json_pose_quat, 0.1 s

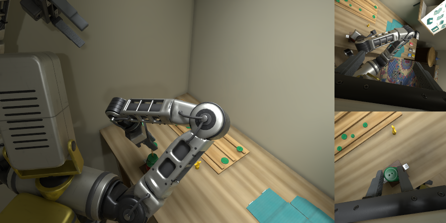R 301 -177 164, 25 -41 -88, -86 -51 0, 32. L 226 -43 581, 1 -71 -70, -54 -60 59, 110. Base. Camera -180 -378 754, 73 22 -64, 29 -96 0
{"right": {"position": [0.301, -0.177, 0.164], "rotation": [0.123, 0.842, -0.479, 0.216], "gripper": 0.032}, "left": {"position": [0.226, -0.043, 0.581], "rotation": [0.368, 0.887, -0.257, 0.113], "gripper": 0.110}, "base": [0.000, 0.000, 0.000]}

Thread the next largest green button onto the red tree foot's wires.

{"right": {"position": [0.296, -0.174, 0.162], "gripper": 0.026}}
